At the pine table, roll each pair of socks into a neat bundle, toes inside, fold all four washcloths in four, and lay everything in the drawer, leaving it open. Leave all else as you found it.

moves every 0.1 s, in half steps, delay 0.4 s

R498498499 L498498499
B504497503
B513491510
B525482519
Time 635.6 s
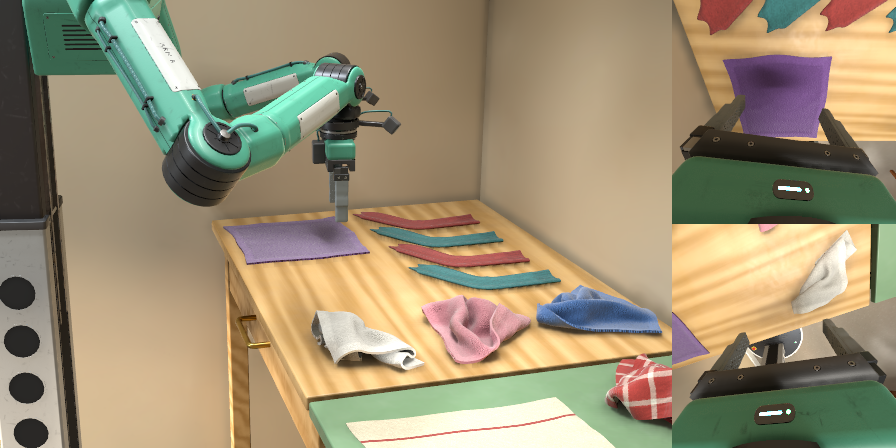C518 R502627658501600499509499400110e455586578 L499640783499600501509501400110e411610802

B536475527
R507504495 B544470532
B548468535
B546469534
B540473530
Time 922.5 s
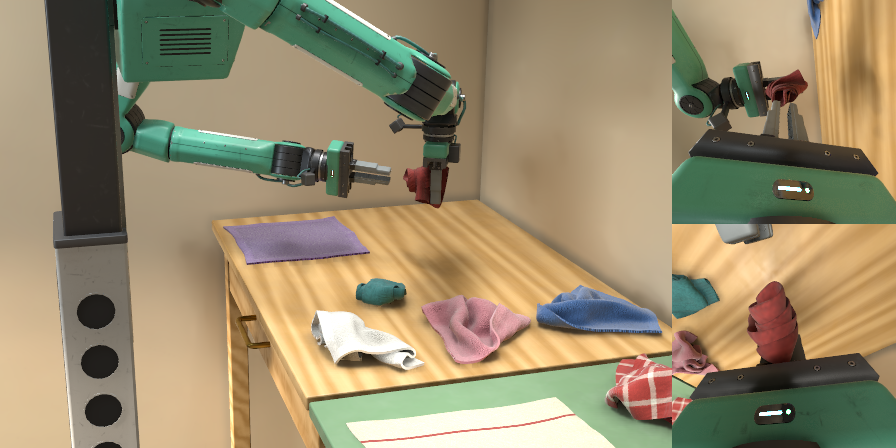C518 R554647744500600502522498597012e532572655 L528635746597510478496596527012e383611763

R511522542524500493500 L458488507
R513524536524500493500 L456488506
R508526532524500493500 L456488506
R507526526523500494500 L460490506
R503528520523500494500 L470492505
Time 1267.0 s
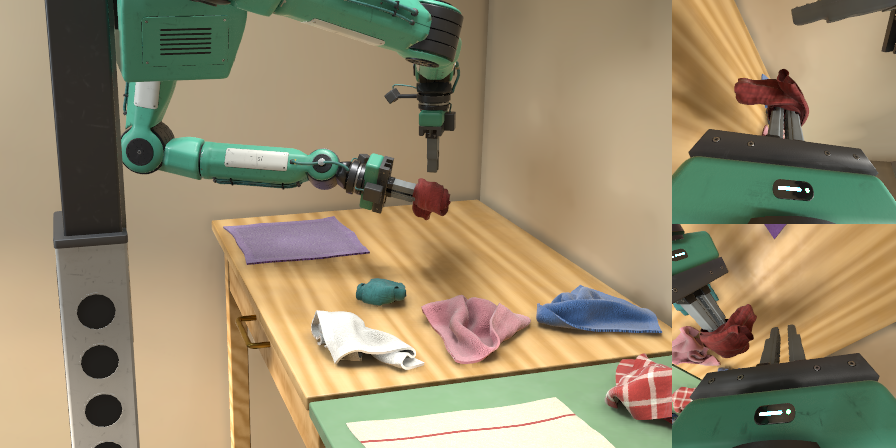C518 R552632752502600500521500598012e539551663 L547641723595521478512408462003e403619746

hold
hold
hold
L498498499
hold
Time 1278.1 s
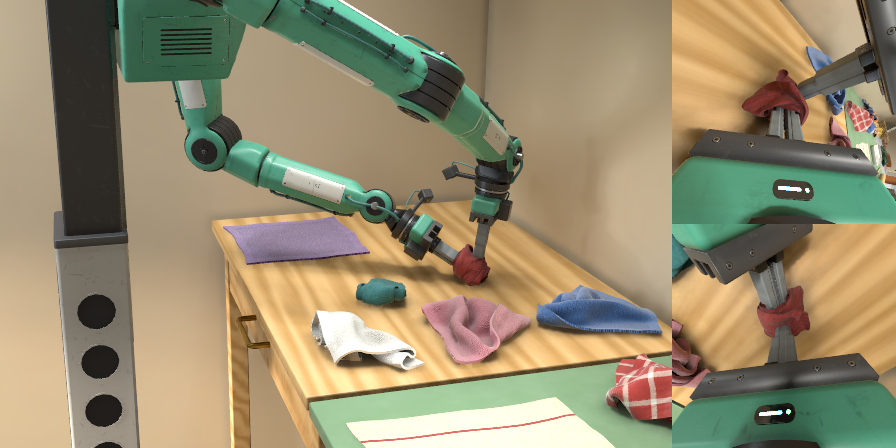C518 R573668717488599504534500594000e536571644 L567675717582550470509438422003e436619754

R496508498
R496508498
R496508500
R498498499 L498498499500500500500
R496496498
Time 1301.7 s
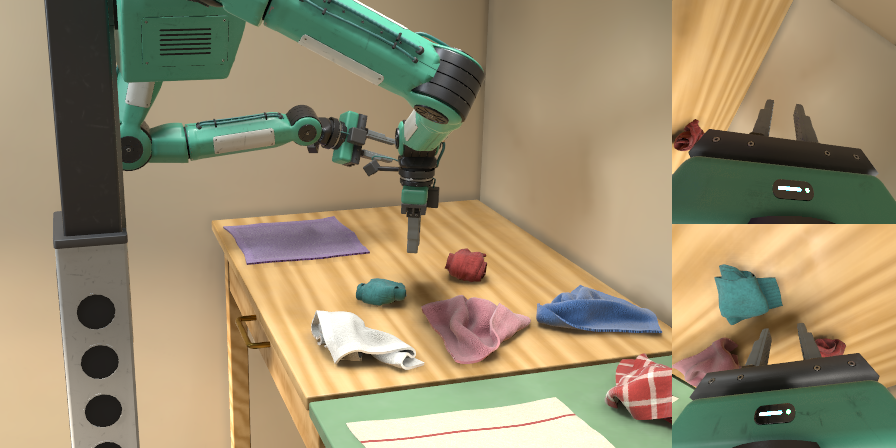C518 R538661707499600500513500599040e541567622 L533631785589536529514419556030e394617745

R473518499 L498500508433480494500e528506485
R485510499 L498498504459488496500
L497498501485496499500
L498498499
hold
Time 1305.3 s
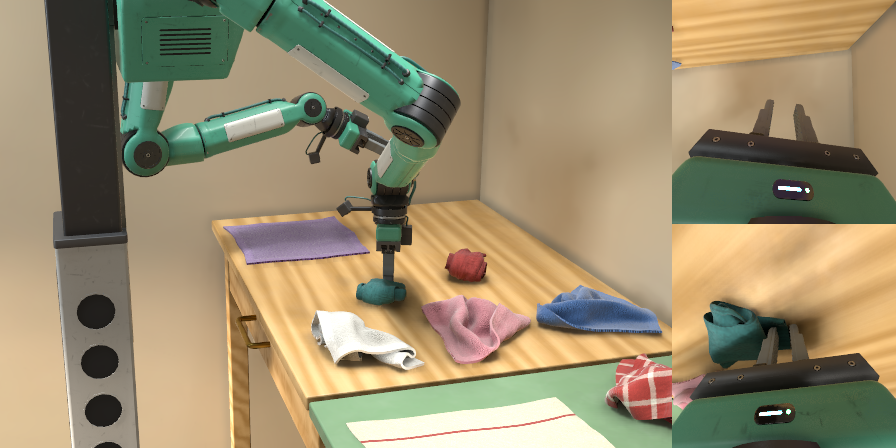C518 R527680707500600492508508599015e534578632 L533632788586547518492477597030e401619740

R499502493
R498502495500500500497
R498502495
hold
R499502497500500500504
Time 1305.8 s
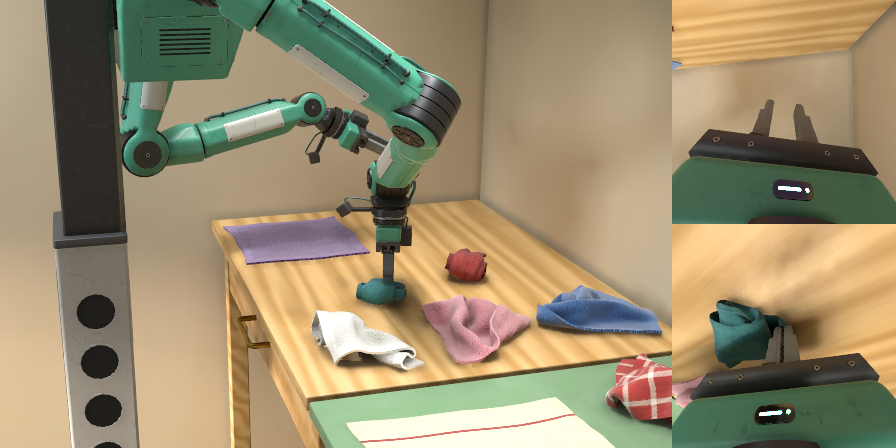C518 R527680705500600492508508599003e534578630 L533632788586547518492477597030e401619740

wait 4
R501490516
R503476533503502499500
R503466542505502498500
R500464538506500501500
R498460538504500500500
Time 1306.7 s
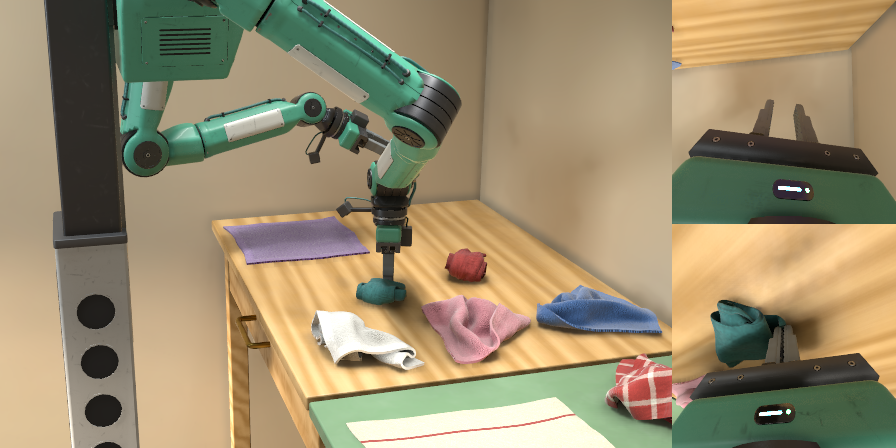C518 R527680705499600492508508599002e534578631 L533632788586547518492477597030e401619740

R500458534504502500500
R499456531503502499500
R497456530503502499500
R498454529503502499500
R499452527504504500500
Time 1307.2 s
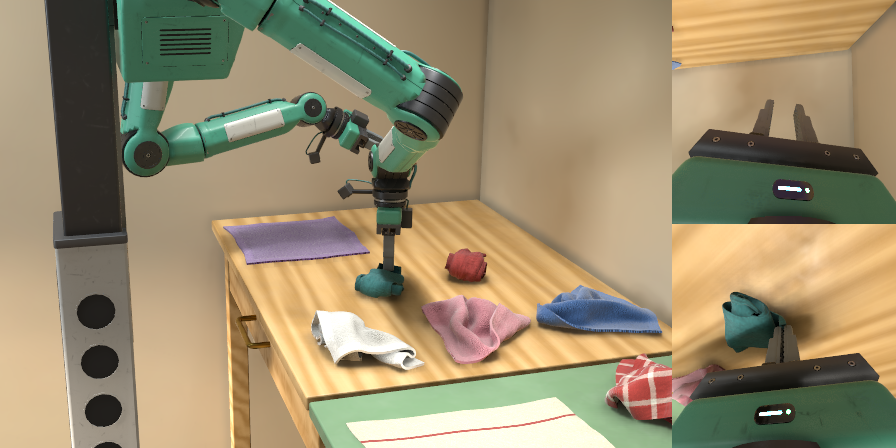C518 R527671716500600495509505600002e536575636 L533632788586547518492477597030e401619740

R499452524504504500500
R498452521503502499500e512476511
R499452520503502499500
R500450518
R501450516500502500500
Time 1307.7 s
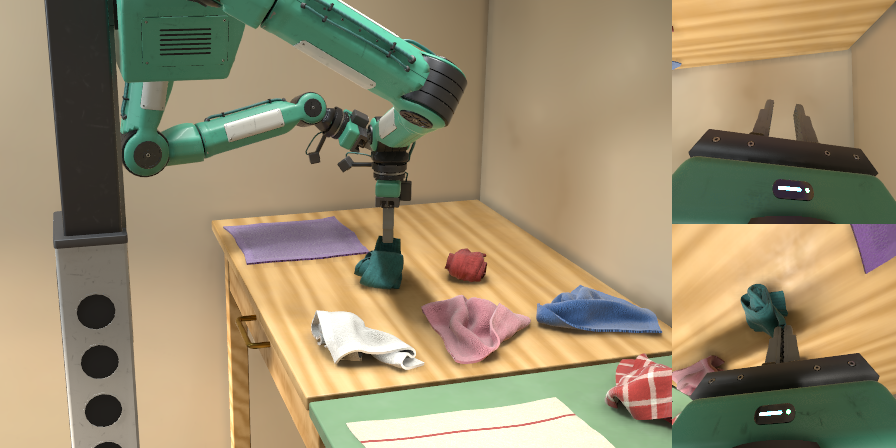C518 R527659724500600499512501599002e538570638 L533632788586547518492477597030e401619740

R500450518500504500500
R499448515
R499448515500502500500
R500448513500502500500
R501446512500504500500
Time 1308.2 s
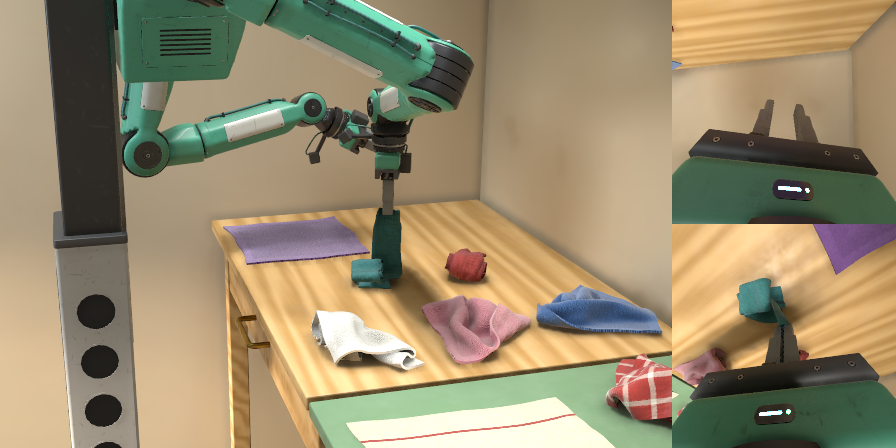C518 R527647729500600500513500599002e540565641 L533632788586547518492477597030e401619740

R500446509
R499450506500502500500
R499466502
hold
hold
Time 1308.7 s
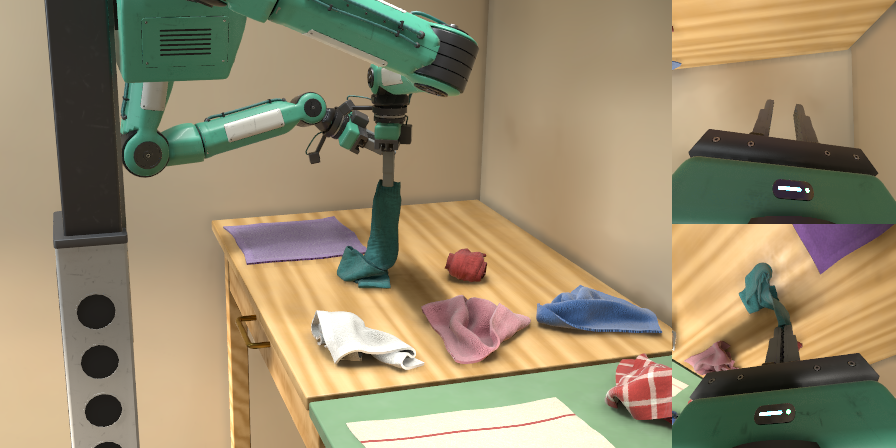C518 R527632733500600500516500599002e543558644 L533632788586547518492477597030e401619740

hold
hold
hold
R499500497
hold
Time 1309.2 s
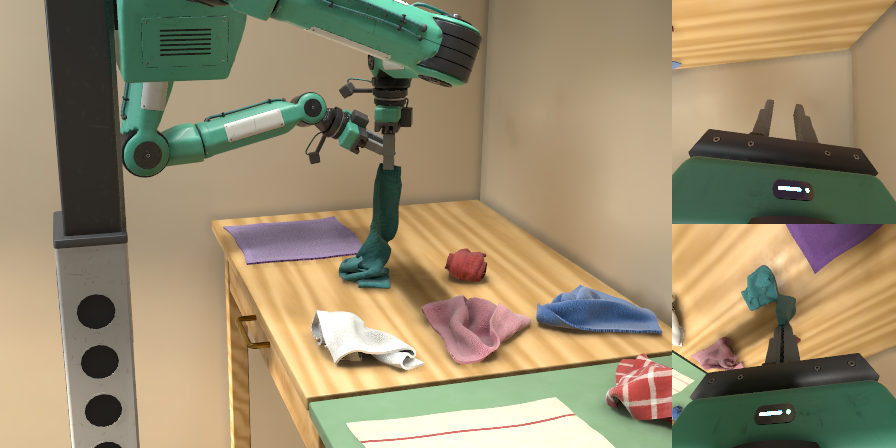C518 R527627734500600500517500599002e544556644 L533632788586547518492477597030e401619740

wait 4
R496484482500502496500e508484489
R493468467499504493500
R493460462499504493500
R494460465498504495500
R495458470498504495500
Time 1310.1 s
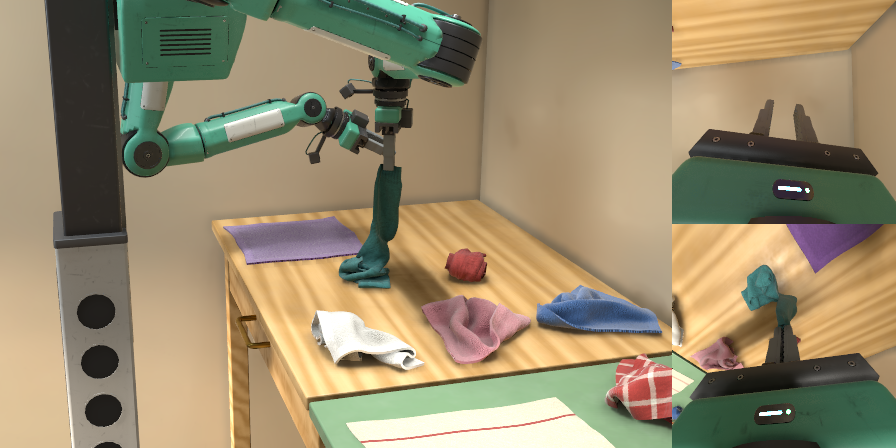C518 R528627734500600500517500599002e544555643 L533632788586547518492477597030e401619740

R494458477498504495500
R498456483498504495500
R499456488498504492500
R500454491498504492500
R498452495498502490500
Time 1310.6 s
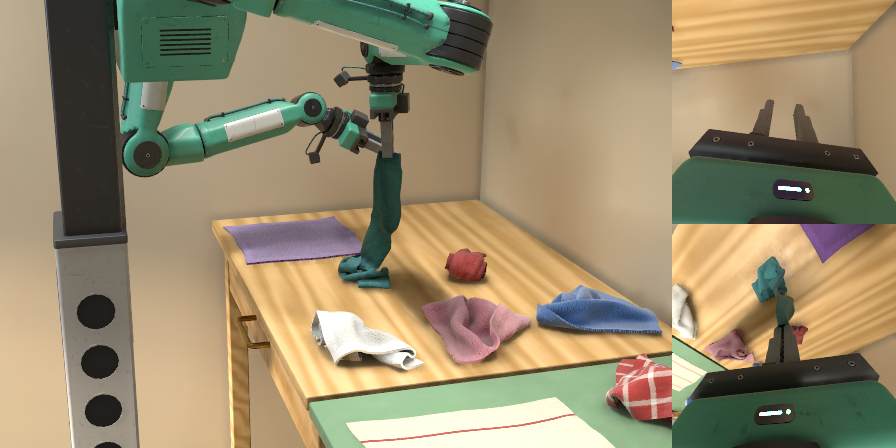C518 R526616725506600499521500598002e547549636 L533632788586547518492477597030e401619740

R500452496498502490500
R502452496498502490500
R504450497498504492500
R505450498498504492500
R503468499498502495500
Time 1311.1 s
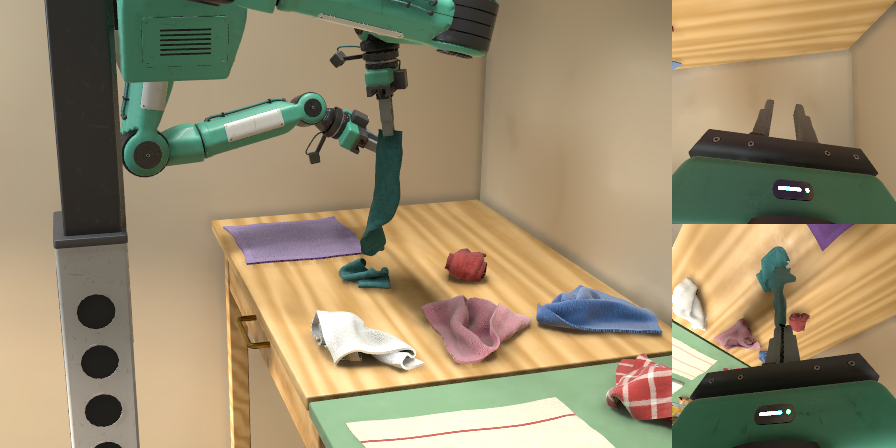C518 R526604723514599497524500597002e549542637 L533632788586547518492477597030e401619740

hold
hold
hold
hold
hold
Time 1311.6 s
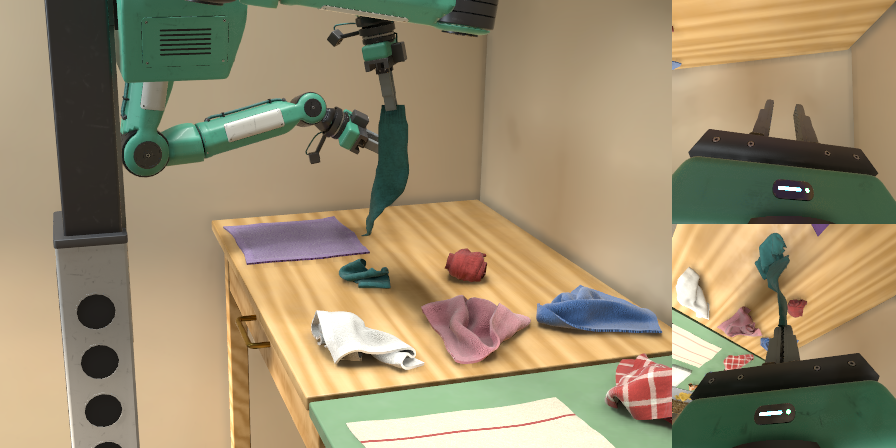C518 R528594723520598495526500597002e550536639 L533632788586547518492477597030e401619740

hold
hold
hold
hold
hold
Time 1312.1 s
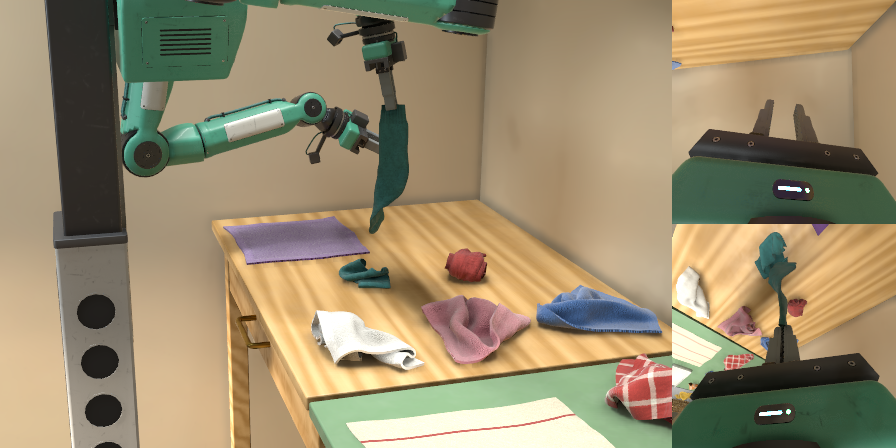C518 R528594722520598495526500597002e550536639 L533632788586547518492477597030e401619740

hold
hold
hold
hold
hold
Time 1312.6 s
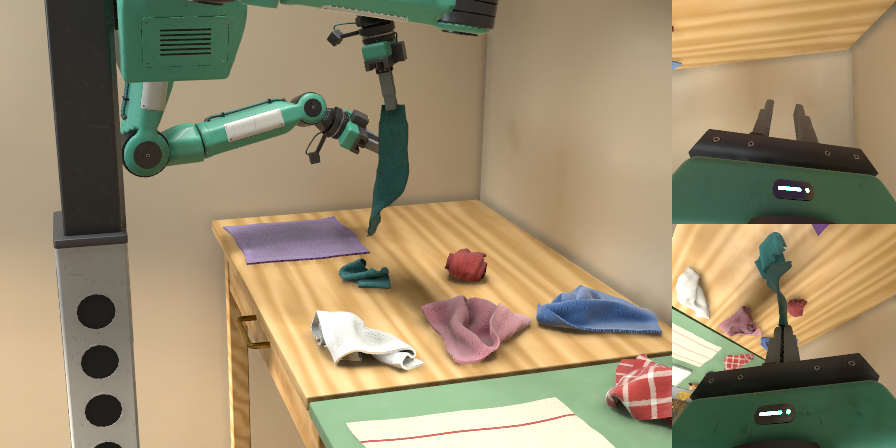C518 R528594722520598495526500597002e550536639 L533632788586547518492477597030e401619740

hold
hold
hold
hold
hold
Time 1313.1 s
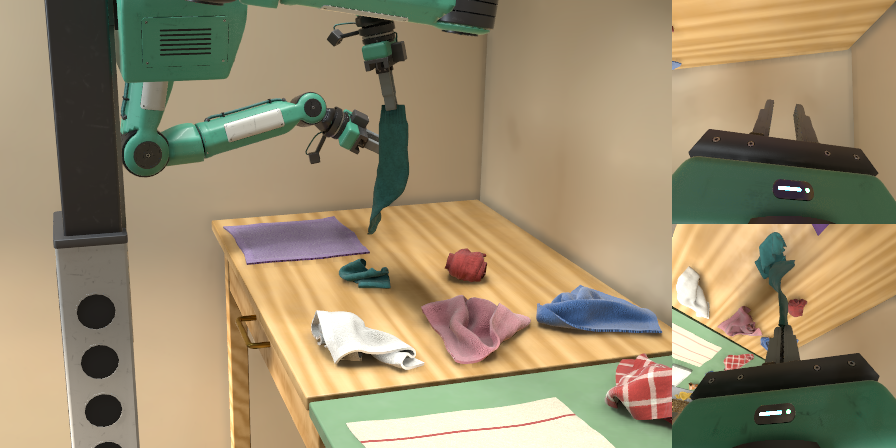C518 R528594722520598495526500597002e550536639 L533632788586547518492477597030e401619740

hold
hold
hold
hold
hold
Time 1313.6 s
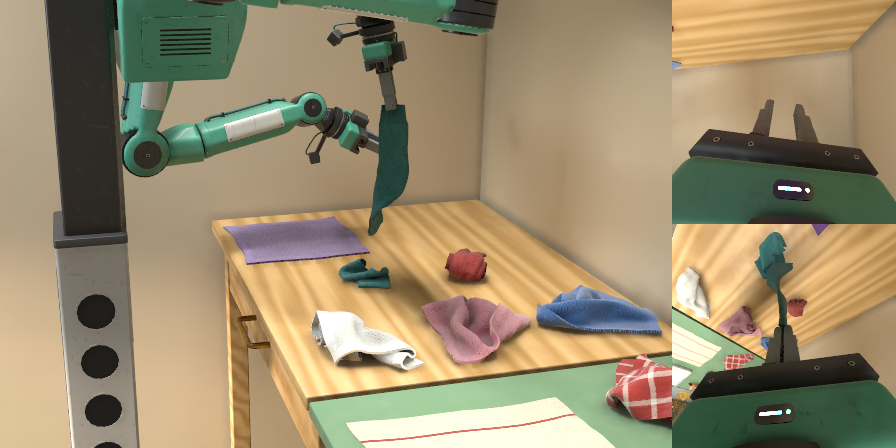C518 R528594722520598495526500597002e550536639 L533632788586547518492477597030e401619740

hold
hold
hold
hold
hold
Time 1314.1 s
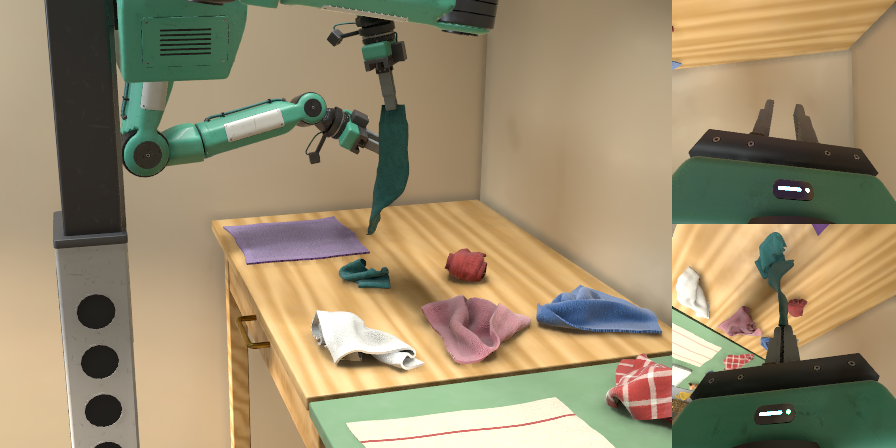C518 R528594722520598495526500597002e550536639 L533632788586547518492477597030e401619740

hold
hold
hold
hold
hold
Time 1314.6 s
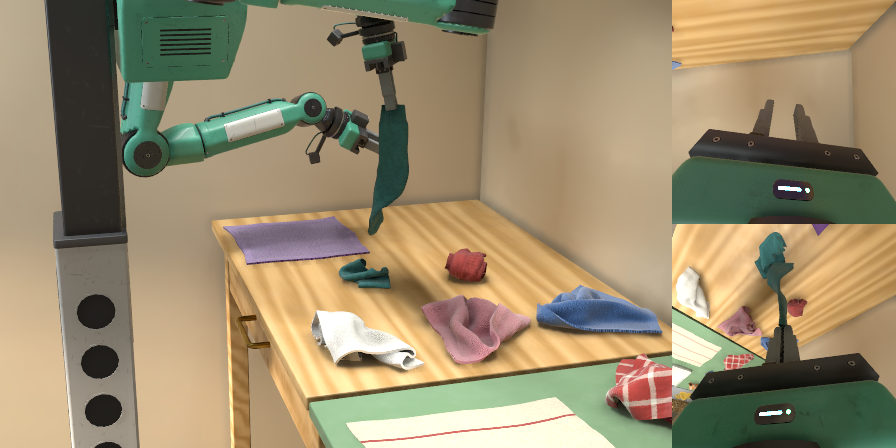C518 R528594722520598495526500597002e550536639 L533632788586547518492477597030e401619740

R474500507502494501500
R449502516501490503500
R439504517501488503500
R440506516503488504500
R443510513503490506500
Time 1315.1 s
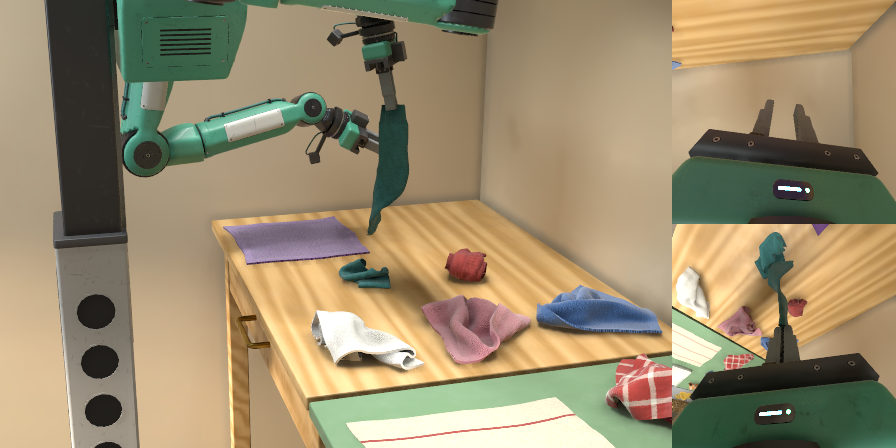C518 R526594723520598496524499597002e550537639 L533632788586547518492477597030e401619740

R444512511503490506500
R445514509503488504500
R446516508503488504500
R447518506502488505500
R446522503499488506500
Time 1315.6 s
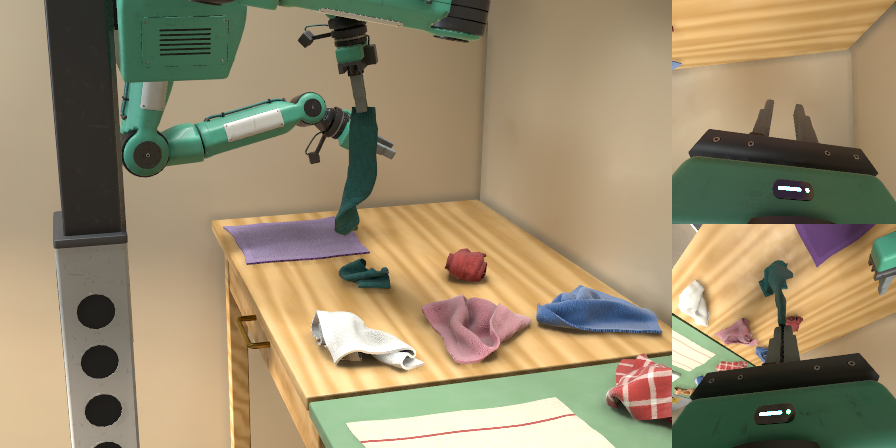C518 R511597727516599499514498599002e547541647 L533632788586547518492477597030e401619740

R446528503499488506500e487518525
R446534503500490504500
R450538501500490504500
R456540497497490505500
R469542495497490505500
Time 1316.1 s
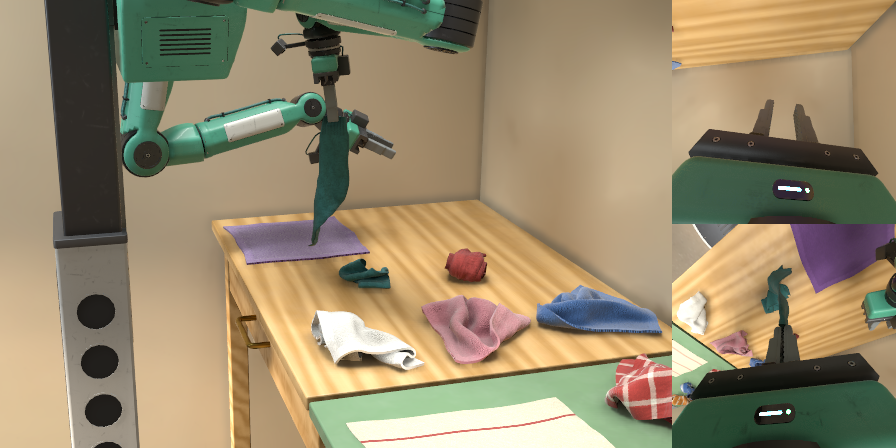C518 R496603729511599501503499600002e544545654 L533632788586547518492477597030e401619740

R480542491500492504500
R490544481500494504500
R496544469500496504500
R503546461501496503500
R503546456501496503500
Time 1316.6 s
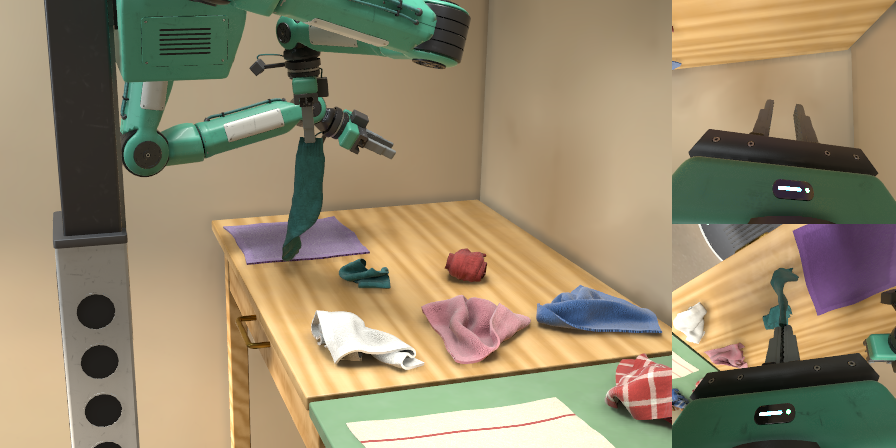C518 R487614729507600500494500600002e541553657 L533632788586547518492477597030e401619740

R503544456
R504544459499498502500
R503542461500496504500
R504542459
R504540459
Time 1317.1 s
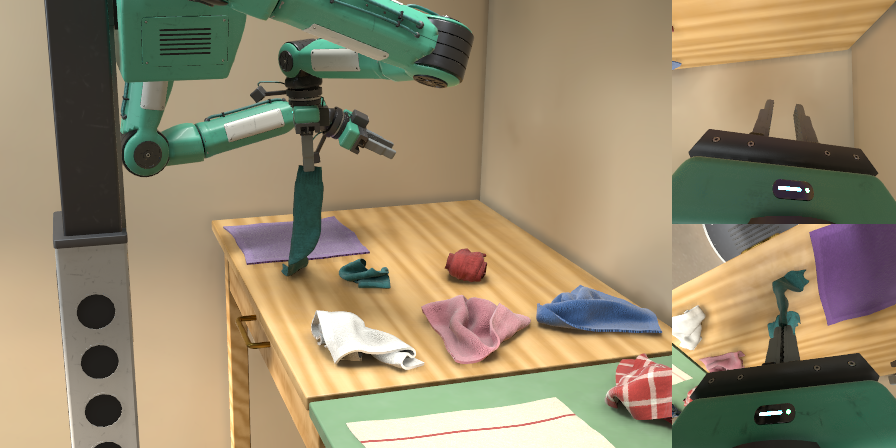C518 R487627720504600500491500600002e542559647 L533632788586547518492477597030e401619740

R505540457499498502500
R505538457
R505538457499498502500
R504540459
R505540457499498502500
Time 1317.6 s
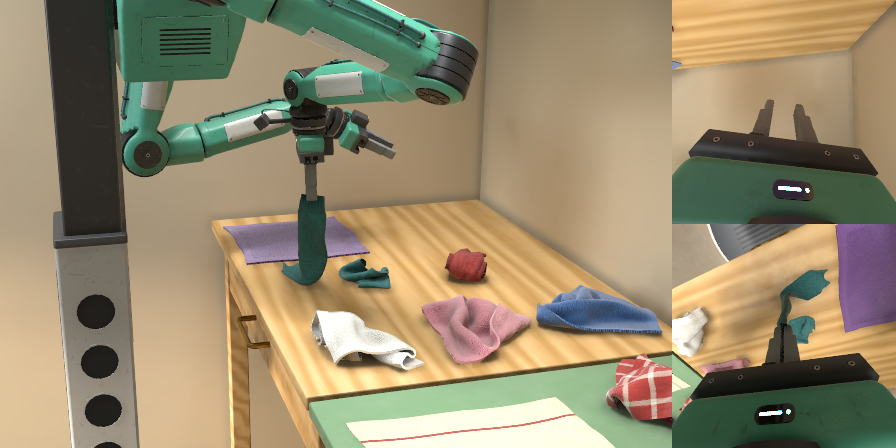C518 R489639709502600500489500599002e542563637 L533632788586547518492477597030e401619740

R505540457
R505540460500498500500
R504540459500496500500
R504538459
R505538457500498500500
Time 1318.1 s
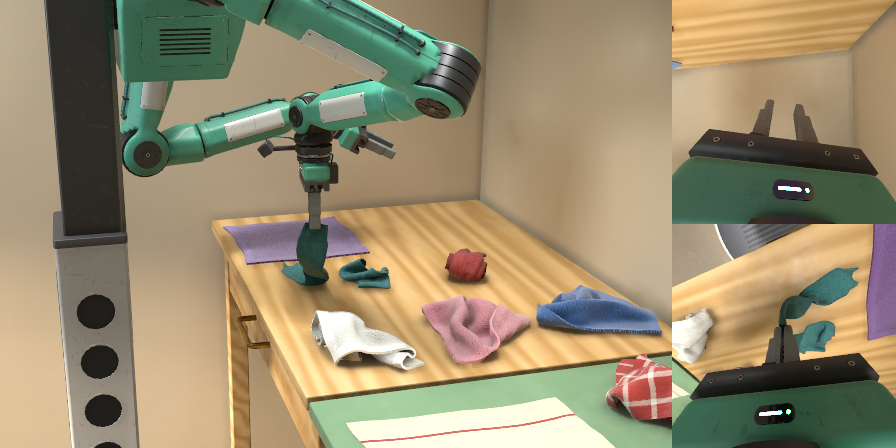C518 R491650698500600499487501599002e541567626 L533632788586547518492477597030e401619740

R504538459
R505540457500498500500
R505538457
R505538457501498498500
R505538457501496498500
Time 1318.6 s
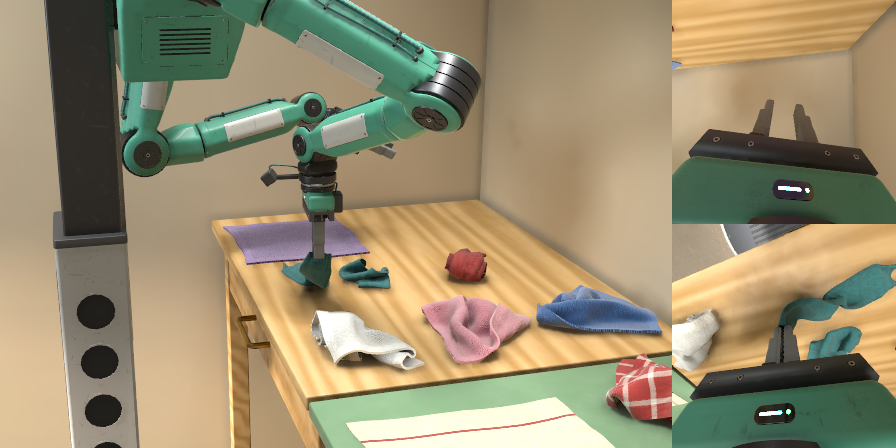C518 R492660688500600499485501599002e540569619 L533632788586547518492477597030e401619740

R505536457
R507536456
R507534456500498500500
R505532457e487506464 L498498499
R502520474e489508474
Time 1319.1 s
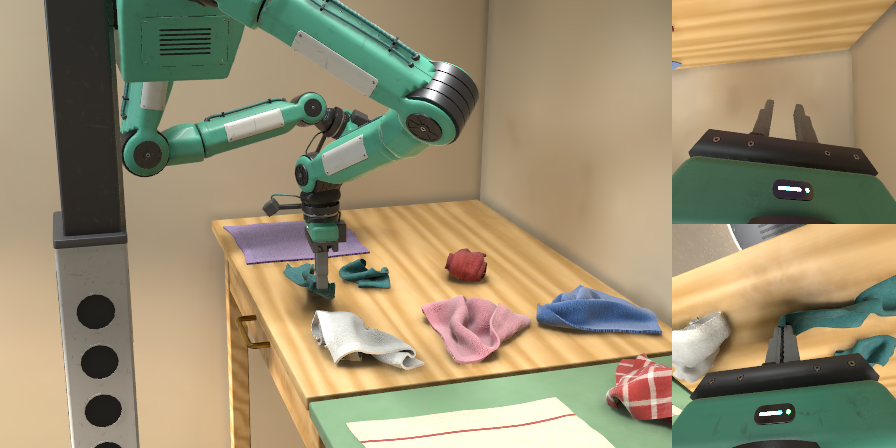C518 R494671676501600500483500599002e537572607 L533632788586547518492477597030e401619740

R500506491
hold
hold
hold
hold
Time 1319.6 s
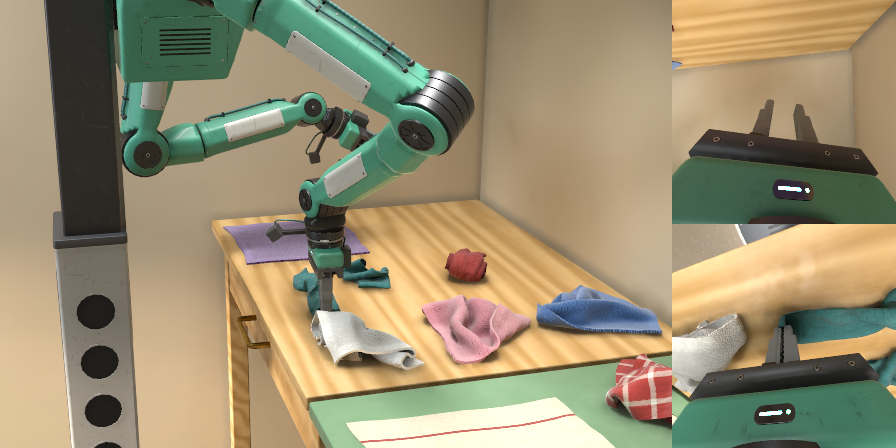C518 R496678668501600500482500598002e535573600 L533632787586547518492477597030e401619740

hold
R499498502
hold
hold
hold
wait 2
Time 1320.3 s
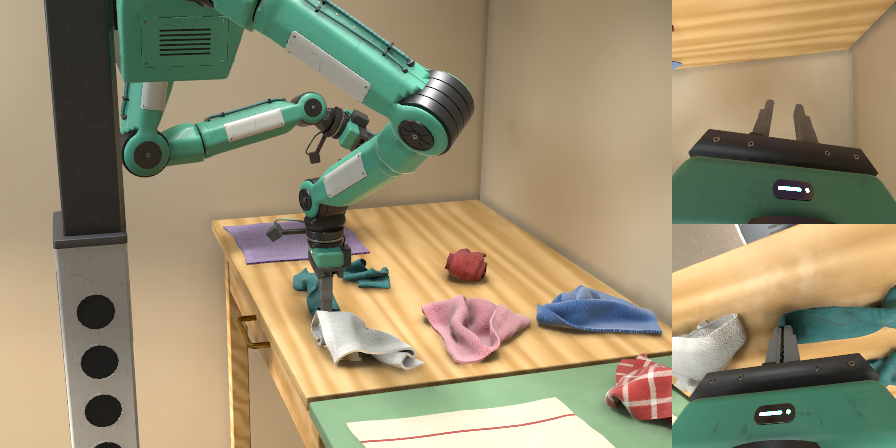C518 R496678668501600500482500598002e535573601 L533632788586547518492477597030e401619740

hold
R496478516
R494458533
R492448541499500502500
R492448541
R492448541
R493448539
R493448539
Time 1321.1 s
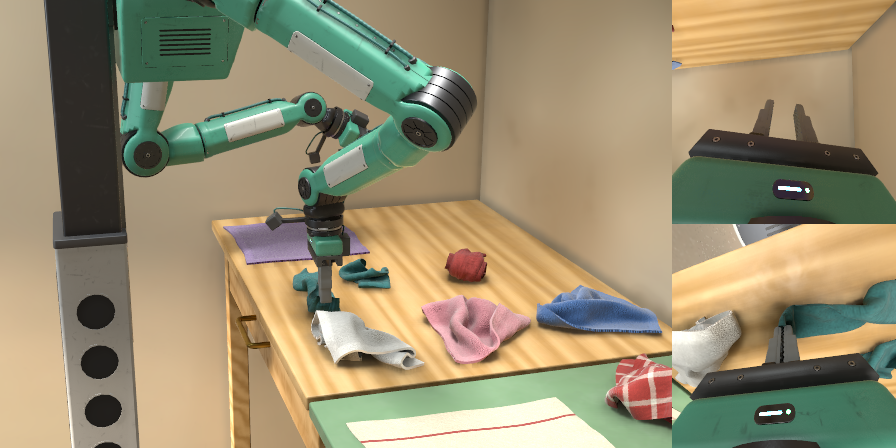C518 R495672673500600500482500598002e536572603 L533632788586547518492477597030e401619740

R491450538501498498500
R493448539501496498500
R494448537501496498500
R494448537
R492448536501498498500
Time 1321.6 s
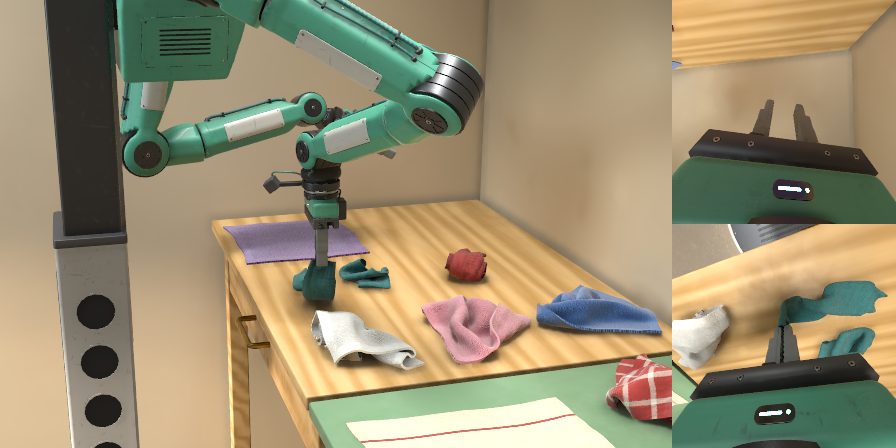C518 R494657685500600500482500598002e540568613 L533632788586547518492477597030e401619740

R494448537499498497500
R493448539499496497500
R493448539
R494448537501498498500
R493448539501496498500
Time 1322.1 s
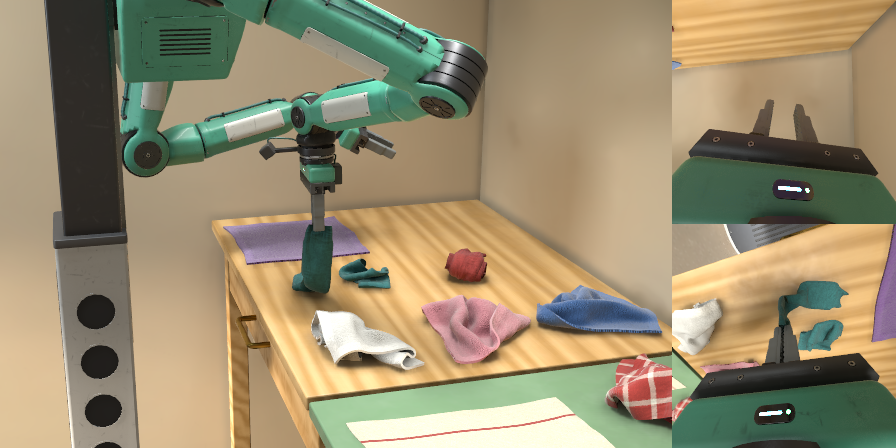C518 R492643695502600500479500598002e543563622 L533632788586547518492477597030e401619740

R494448537
R494448537501496498500
R493450539501496498500
R493450539499496497500
R493448539499496497500
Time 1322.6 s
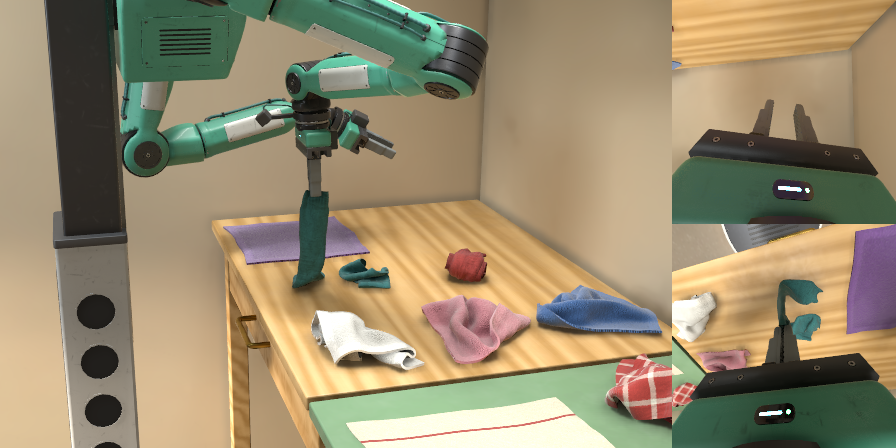C518 R490629705504600500476501597002e545558634 L533632788586547518492477597030e401619740

R495448540501496498500
R493450539501496498500
R494450537499496497500
R495452536501496498500
R495470522
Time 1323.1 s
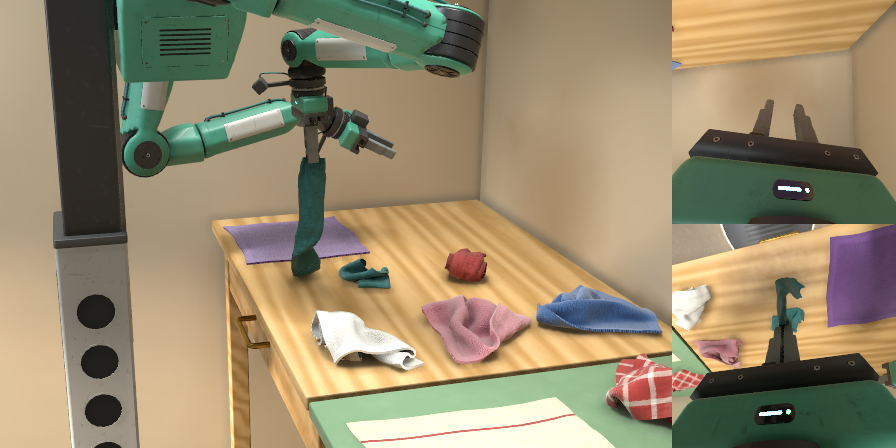C518 R489616716505600501473501596002e545551645 L533632788586547518492477597030e401619740

hold
R499498497500500500500
hold
hold
hold
